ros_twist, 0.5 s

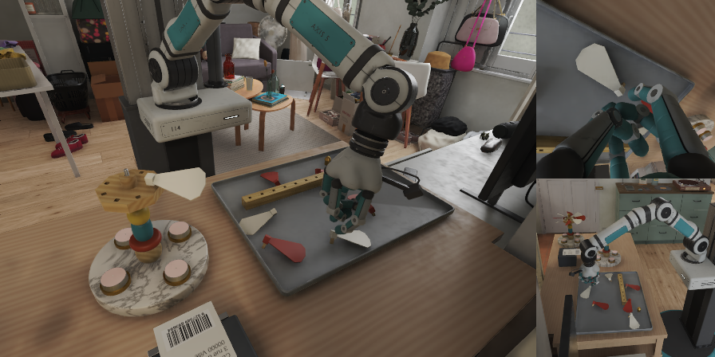R 691 88 59, -1 -25 -97, -51 -83 22, 25, tips 0 29 98, 19 -6 147, 5 -15 115, -4 -17 114, -19 -6 146. Base. Camera 959 -258 431, -68 47 -56, 55 83 3

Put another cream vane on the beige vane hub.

twist: {linear: {x: 0.001, y: 0.001, z: -0.057}, angular: {x: 0.03, y: 0.02, z: 0.02}}
gripper: {position: 0.031}
thumb: {thumb_x: 0.000, thumb_y: 0.000, thumb_z: 0.000}
index: {index_x: 0.000, index_y: 0.000, index_z: 0.000}
middle: {middle_x: 0.000, middle_y: 0.000, middle_z: 0.000}
ring: {ring_x: 0.000, ring_y: 0.000, ring_z: 0.000}
little: {little_x: 0.000, little_y: 0.000, little_z: 0.000}
cmd_vel: {linear: {x: 0.000, y: 0.000}, angular: {z: 0.000}}
